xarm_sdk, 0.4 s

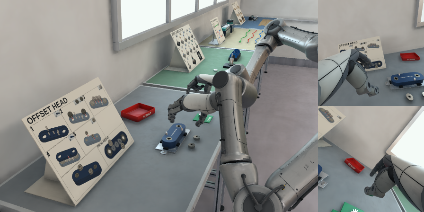R 632 -297 113, 49 -5 -87, 87 -9 49, 23, tips 14 23 134, 16 78 135, 7 47 80, -11 44 71. L 566 122 196, 33 -39 -86, -94 -18 -28, 69, tips 12 -8 134, 25 -94 135, 6 -94 135, -11 -94 131. Base. Camera 349 1083 654, 29 -88 -39, -95 -31 1
right.set_servo_cartesian([632.3, -297.3, 113.4, 150.7, -0.1, 84.3])
right.set_gripper_position(190)
right.move_thumb(14.1, 23.3, 134.3)
right.move_index(16.0, 78.3, 135.4)
right.move_middle(6.7, 47.1, 79.9)
right.move_ring(-11.1, 43.7, 71.2)
left.set_servo_cartesian([565.9, 122.5, 195.8, -161.8, -25.2, -87.3])
left.set_gripper_position(569)
left.move_thumb(11.6, -8.2, 133.9)
left.move_index(24.7, -93.8, 135.2)
left.move_middle(6.3, -93.8, 135.3)
left.move_ring(-11.3, -93.9, 131.3)
base.move(0.0, 0.0, 0.0)

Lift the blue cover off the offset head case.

right.set_servo_cartesian([632.4, -297.7, 113.3, 150.7, -0.2, 84.3])
right.move_thumb(14.0, 22.9, 134.3)
right.move_index(15.8, 77.8, 135.4)
right.move_middle(6.5, 47.1, 79.7)
right.move_ring(-11.1, 44.0, 70.8)
left.set_servo_cartesian([610.7, 30.2, 151.9, -169.6, -13.6, -89.4])
left.set_gripper_position(570)
left.move_thumb(11.8, -8.3, 133.9)
left.move_middle(6.4, -93.6, 135.3)
left.move_ring(-11.3, -93.8, 131.3)
base.move(0.0, -0.1, 0.0)
